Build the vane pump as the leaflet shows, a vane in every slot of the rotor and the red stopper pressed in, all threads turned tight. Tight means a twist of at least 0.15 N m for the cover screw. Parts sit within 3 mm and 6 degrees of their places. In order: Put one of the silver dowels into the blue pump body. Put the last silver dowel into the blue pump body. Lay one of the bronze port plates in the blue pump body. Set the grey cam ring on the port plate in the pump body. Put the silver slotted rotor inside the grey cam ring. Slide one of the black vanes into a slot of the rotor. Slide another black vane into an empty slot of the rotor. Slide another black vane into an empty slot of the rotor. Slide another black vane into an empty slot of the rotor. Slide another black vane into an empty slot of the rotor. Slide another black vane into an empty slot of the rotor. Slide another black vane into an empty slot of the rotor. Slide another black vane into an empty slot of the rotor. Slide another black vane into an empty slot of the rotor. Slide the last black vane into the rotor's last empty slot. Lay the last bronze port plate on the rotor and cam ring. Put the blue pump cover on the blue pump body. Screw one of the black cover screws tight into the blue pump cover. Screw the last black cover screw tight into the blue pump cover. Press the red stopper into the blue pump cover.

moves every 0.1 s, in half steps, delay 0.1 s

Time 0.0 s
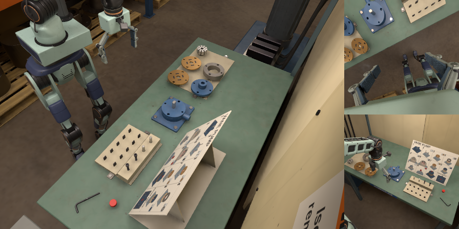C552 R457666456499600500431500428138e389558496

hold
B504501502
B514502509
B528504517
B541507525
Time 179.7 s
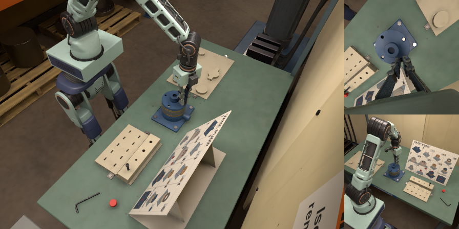C552 R524702429499600500583500556011e459575446

R500504500500578500500
R500504500500596500500e516496532
R500504500500606500500
R500502500500608500500
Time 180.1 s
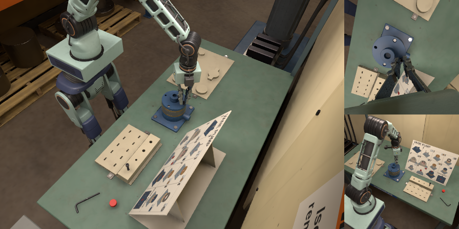C552 R524702429500600501600500496011e462574452

R500502500501606502500
R500502500501606502500
R500502500500608500500
R500502500498606501500
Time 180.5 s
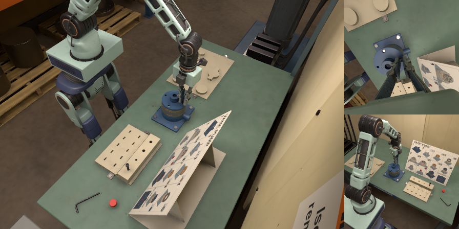C552 R524702429499600501574501432011e464574456

R500502500500604500500
R500502500500606500500
R500502500500608500500
R500502500500606500500
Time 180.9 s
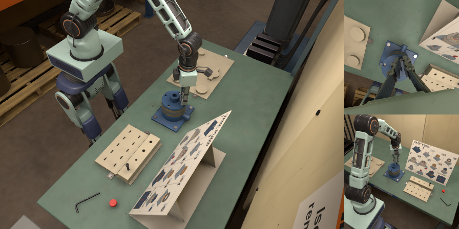C552 R524702429499600500492500400011e468574464

R500502500500604500500e519506533
R500502500500604500500
R500502500500606500500
R499502498500606500500
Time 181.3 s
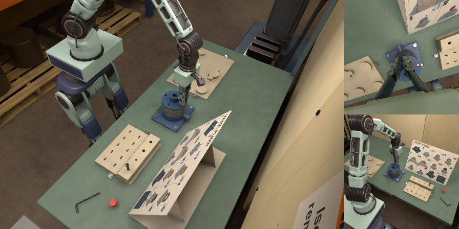C552 R524702429500600500430500428011e470575469

R499502498500606500500
R499502498500604500500
R499502498500606500500
R499502498500604500500
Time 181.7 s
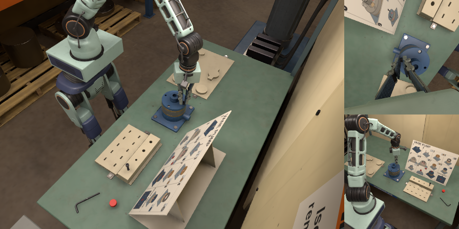C552 R524702429499600500400499510011e474577476

R499502498500606500500
R499502498500606500500e522520537
R499502498501606502500
R499502498501602502500
